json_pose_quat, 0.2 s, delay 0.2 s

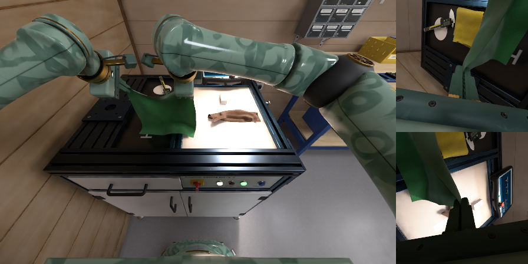R 559 35 1094, 64 0 -77, 77 0 64, 2. L 558 241 1093, 64 0 -77, -77 0 -64, 2. Base. Head 0 49. Camera 161 0 1328, 66 0 -75, 0 -100 0
{"right": {"position": [0.559, 0.035, 1.094], "rotation": [0.241, 0.665, 0.663, 0.242], "gripper": 0.002}, "left": {"position": [0.558, 0.241, 1.093], "rotation": [0.244, -0.663, 0.665, -0.241], "gripper": 0.002}, "base": [0.000, 0.000, 0.000], "head": [0.000, 0.850]}

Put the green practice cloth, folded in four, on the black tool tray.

{"right": {"position": [0.585, 0.034, 1.068], "rotation": [0.242, 0.665, 0.663, 0.243], "gripper": 0.004}, "left": {"position": [0.584, 0.241, 1.066], "rotation": [0.244, -0.664, 0.665, -0.241], "gripper": 0.004}, "head": [0.002, 0.851]}
